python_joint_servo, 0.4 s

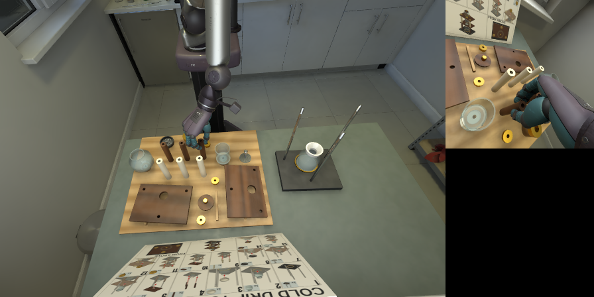R joints -29 37 -22 112 -55 24 113, 532 2 102, 0 0 -100, 65 -76 0, 13, tips 16 30 124, 21 59 125, 4 58 125, -10 40 66, -21 39 60. Torso joints 762. Base. Camera 955 91 662, -58 -2 -82, 4 100 -5
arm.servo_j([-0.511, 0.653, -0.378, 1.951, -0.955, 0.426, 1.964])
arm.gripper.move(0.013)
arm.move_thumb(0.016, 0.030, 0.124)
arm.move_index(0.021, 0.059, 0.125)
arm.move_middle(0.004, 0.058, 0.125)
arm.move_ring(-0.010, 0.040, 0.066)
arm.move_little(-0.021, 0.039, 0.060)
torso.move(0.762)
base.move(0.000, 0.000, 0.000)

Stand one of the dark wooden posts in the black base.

arm.servo_j([-0.467, 0.525, -0.324, 1.946, -0.879, 0.530, 1.815])
arm.gripper.move(0.000)
arm.move_thumb(0.015, 0.038, 0.123)
arm.move_index(0.021, 0.056, 0.125)
arm.move_middle(0.005, 0.052, 0.123)
arm.move_little(-0.021, 0.039, 0.059)
